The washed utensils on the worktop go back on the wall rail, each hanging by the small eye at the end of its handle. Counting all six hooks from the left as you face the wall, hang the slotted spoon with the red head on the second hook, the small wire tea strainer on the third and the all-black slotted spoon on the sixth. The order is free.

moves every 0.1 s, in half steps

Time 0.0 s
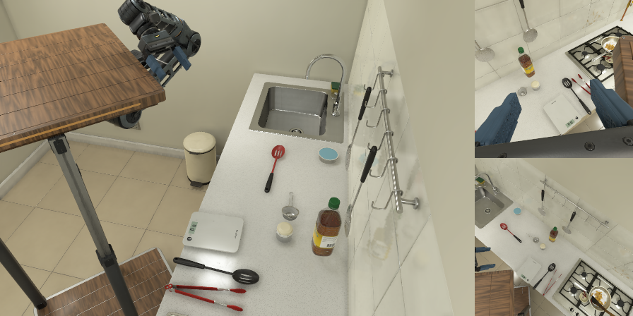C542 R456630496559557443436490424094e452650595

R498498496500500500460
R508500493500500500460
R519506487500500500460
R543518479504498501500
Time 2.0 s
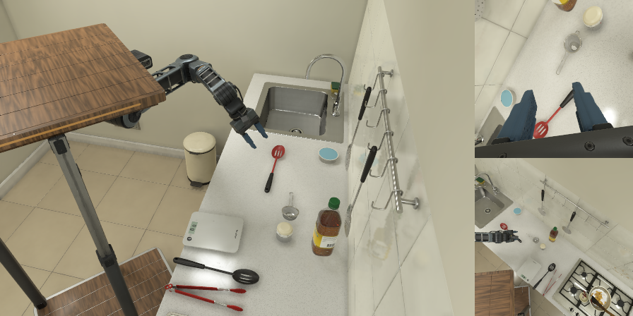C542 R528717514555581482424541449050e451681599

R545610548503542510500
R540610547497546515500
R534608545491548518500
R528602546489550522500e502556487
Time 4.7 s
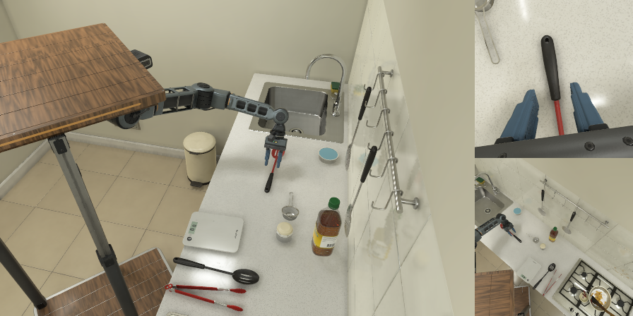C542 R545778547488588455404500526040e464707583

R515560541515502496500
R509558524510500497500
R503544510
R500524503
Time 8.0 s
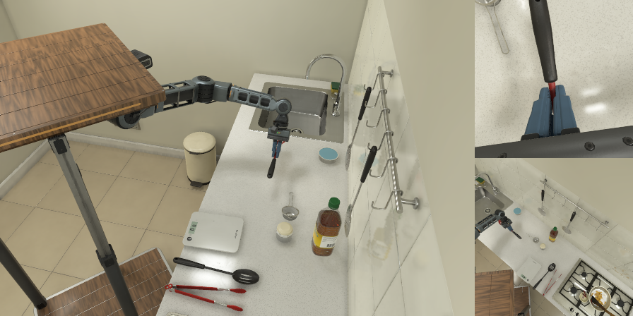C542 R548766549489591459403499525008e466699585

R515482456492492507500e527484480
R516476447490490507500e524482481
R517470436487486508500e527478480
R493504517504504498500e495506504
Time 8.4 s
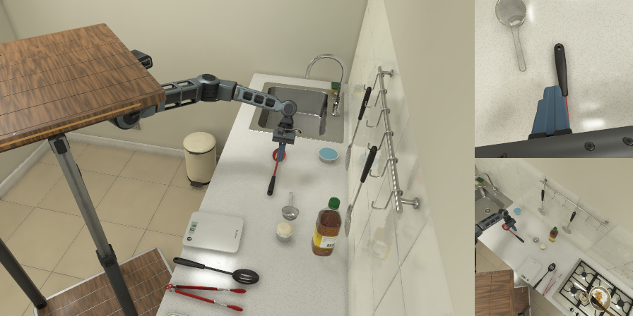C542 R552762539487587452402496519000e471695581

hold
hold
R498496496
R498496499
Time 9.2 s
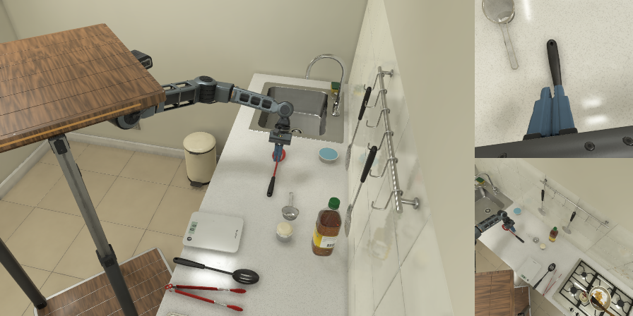C542 R548765540488587453403498523009e468698583

R475522439490500500540
R479534450491500498536
R485536469493500500500
R492530484
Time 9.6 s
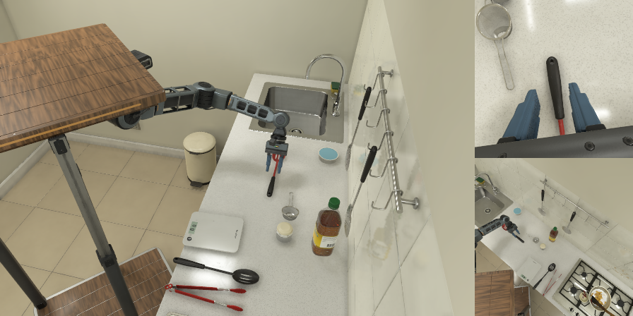C542 R544773531488584448403500523045e466705583

R496516492
hold
hold
hold
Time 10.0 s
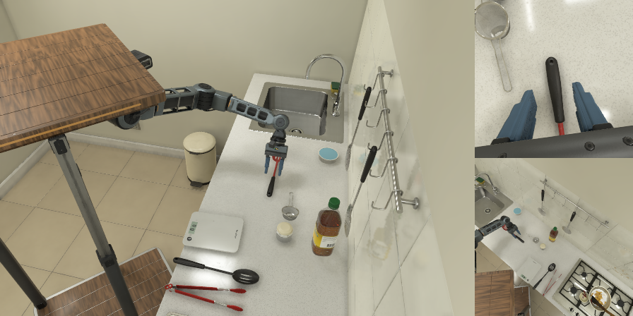C542 R544775531488584448403500523050e466707582

R505506524504500498482
R512518548510500497500
R515532558515500496500
R514540555518502496500
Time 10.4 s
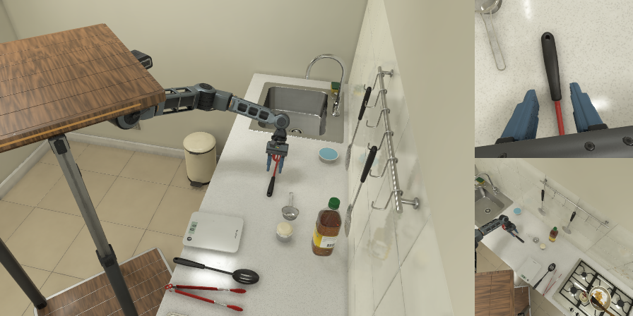C542 R547780541489588455403500523039e467706582

R511546543515502496500
R507546528510500497500
R502536514
R500522503
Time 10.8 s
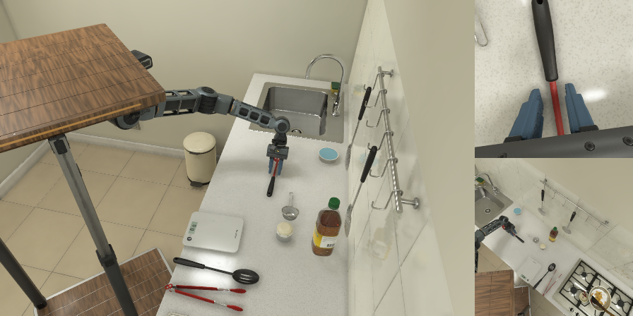C542 R548790547490591460403500523032e468709579

R498508499
R498500499
hold
R498496499501500498468
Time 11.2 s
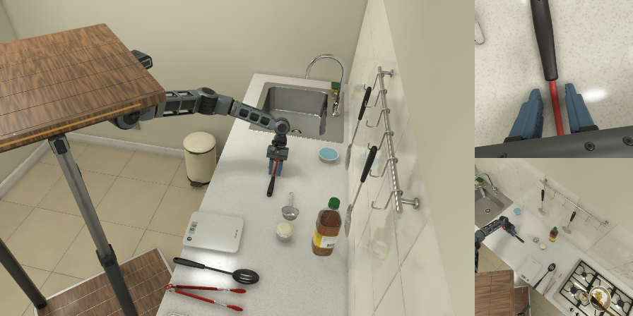C542 R548791547490591460403500523032e468710578

hold
hold
hold
hold
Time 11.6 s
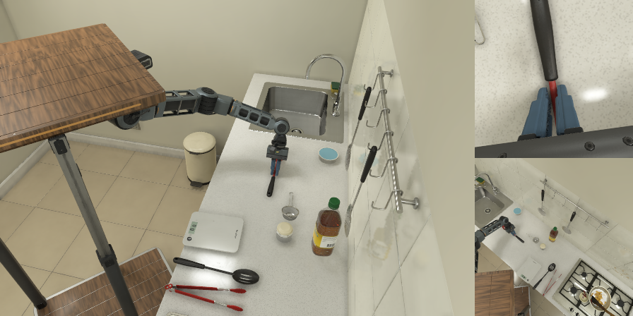C542 R548790547491591460403500523009e468710579

hold
hold
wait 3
R498474499
R498446499
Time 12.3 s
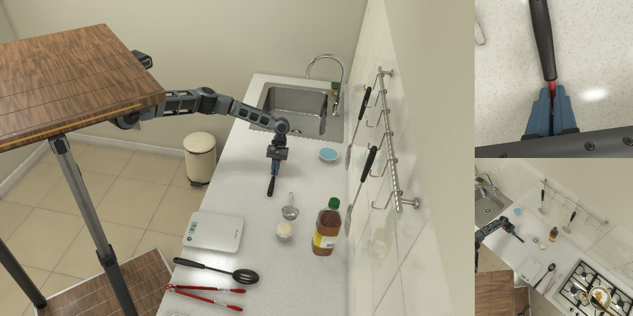C542 R548789546491591460403500523008e468709579

R498418499
R498402499
R498412499
R498436499
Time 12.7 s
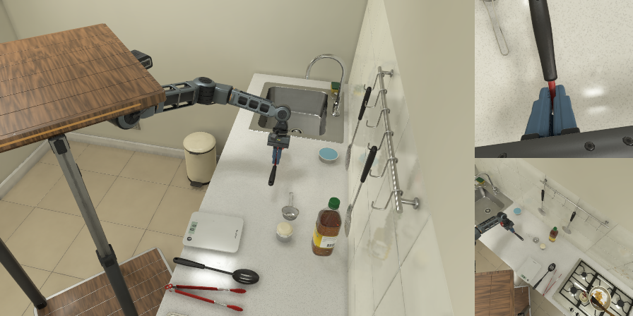C542 R548771546491591460403501523008e467699584

R498466499
hold
hold
hold
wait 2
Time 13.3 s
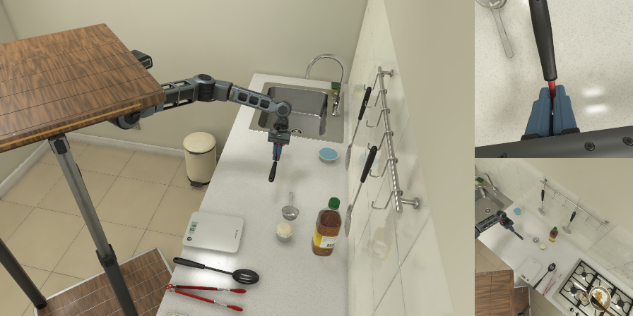C542 R548767546491591460403500523008e466697585

R499494494
R502488484499500502500
R506478468495498504500e517486487
R511470451492496504500e525478483
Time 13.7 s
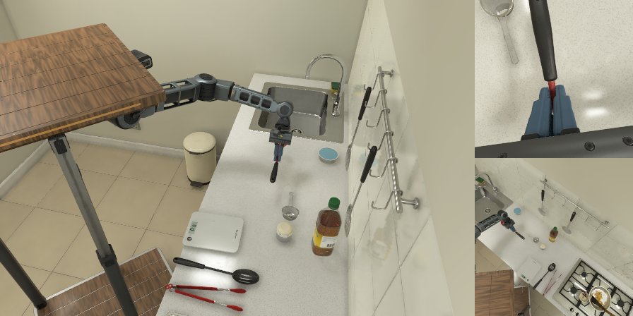C542 R550764542490590458402499522008e468696584

R512460437489496505500e526474482
R511450424485494507500e527470480
R512436412481490506500e526462482
R511424404478486506500e521456485
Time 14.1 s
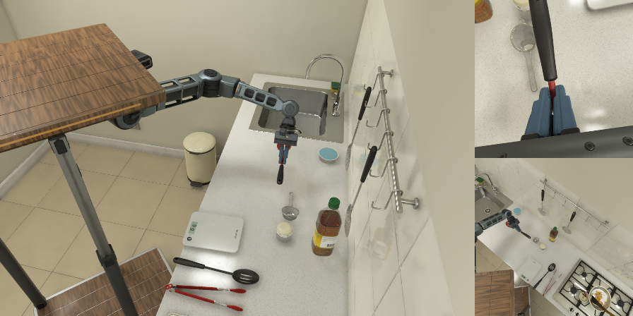C542 R553753524489584446401497516008e474689580

R507410396474480508500e514450491
R502396392471474509500e506444499
R495382392465470507500e492438511
R491380401464466506500e480432520
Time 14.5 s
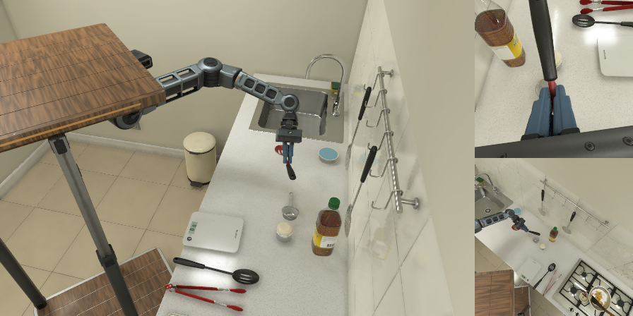C542 R553730501497569427400493497008e475676580

R486388418465464504500e470440528
R484396431464464501500e467444528
R483406445467466498500e465450527
R482412454468468496500e464456526
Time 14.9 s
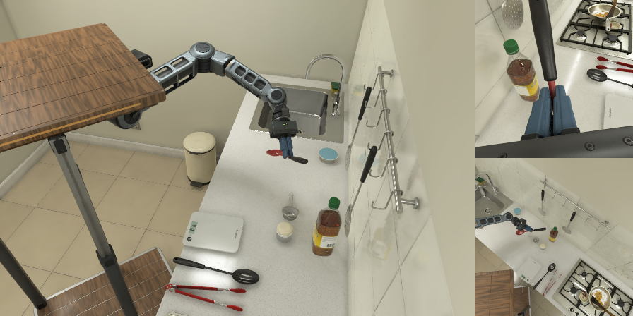C542 R550708487518549415404489474008e468662585

R480418460469468495500e460466528
R479426467472468494500e463482527
R479434475473470493500e465498527
R478442479474472491500e467512528
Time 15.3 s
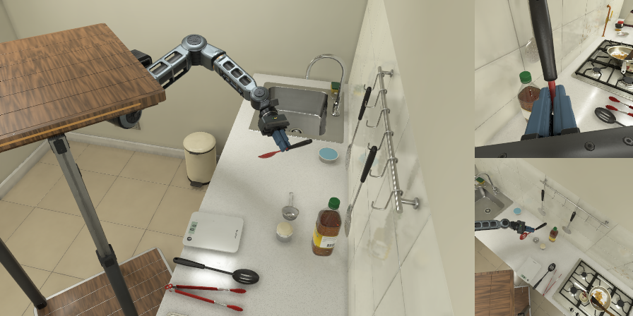C542 R546694480540529413412486455008e460657591

R476450482475474489500e474532525
R473460485478478489500
R474468491480480490500
R476476492484482491500
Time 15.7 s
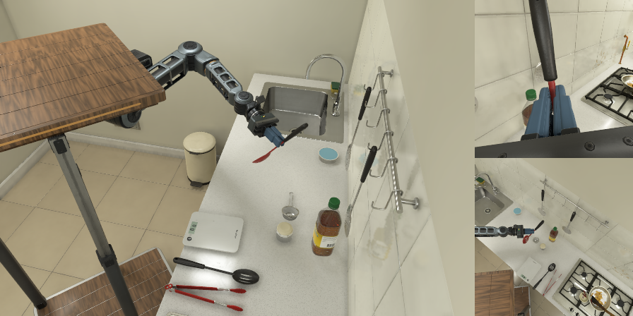C542 R541686478556512418420484443008e455666596

R479482495489486492500
R482488497490490493500e490558510
R484492498492494494500
R487496498495496496500
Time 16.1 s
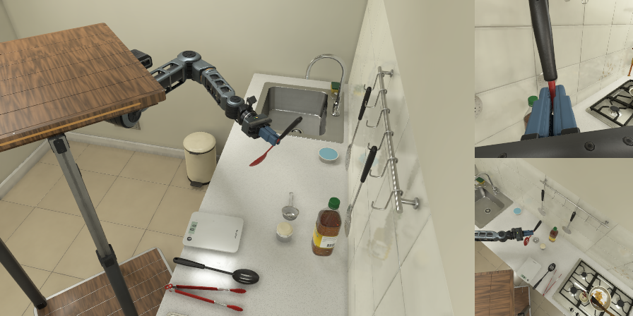C542 R538684478562504422423483438008e452677598

R492496497497496498500
hold
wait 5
R497498498
hold
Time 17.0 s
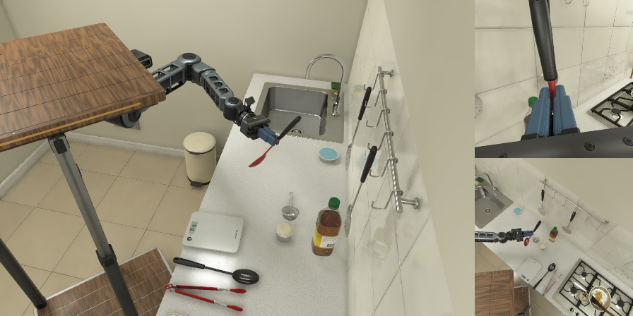C542 R537684478563503423424483437008e452680598

hold
R501480496498498499500
R503462492497492498500
R510444490494474491500
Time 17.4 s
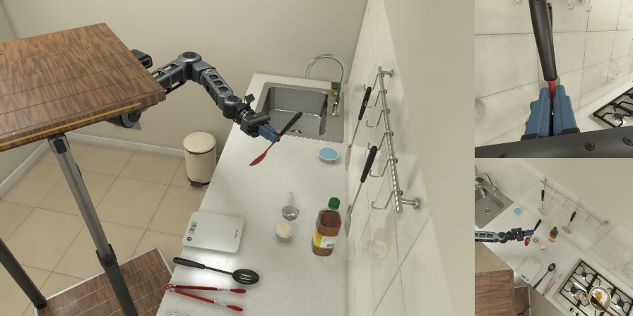C542 R538679477567501426427483434008e453678598

R518430489492458487500e543510472
R525416486494446488500e571484450
R530406482497440490500e592450426
R535398476504444498500e592398409
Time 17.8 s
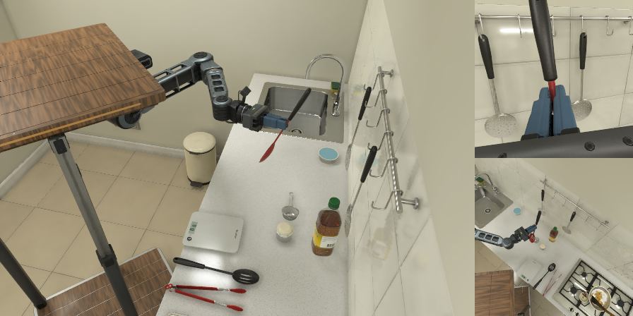C542 R544661474590493458457485411008e467673587

R542394474513448509500e576354397
R547398470521460525500e556370400
R546406467523474539500e537396408
R545422469522494548500e527434426
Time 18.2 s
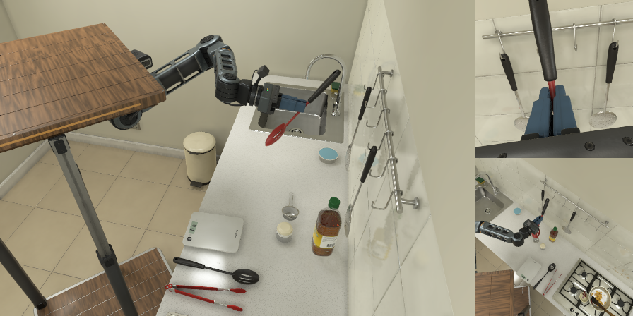C542 R555641468596519482483494402008e480647567

R541438471517512552500e516452445
R541450478510518544500e512464454
R539458481505514531500e523496455
R534470488501508518500e527514460
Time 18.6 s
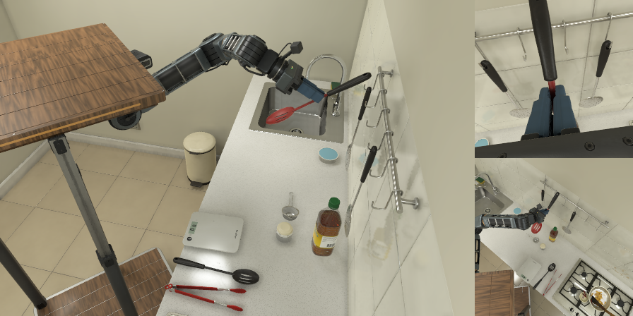C542 R564632463583549474474494404008e484640555

R526484495500504507500
R513490499
hold
hold
hold
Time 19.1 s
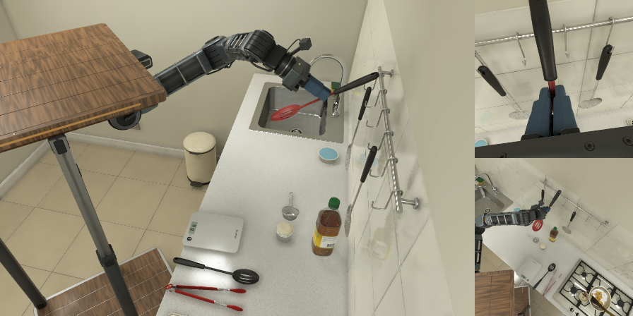C542 R567631463583550473473493404008e486641552

hold
hold
R497496500
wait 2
R499504519503500510500
R500516540504500518500
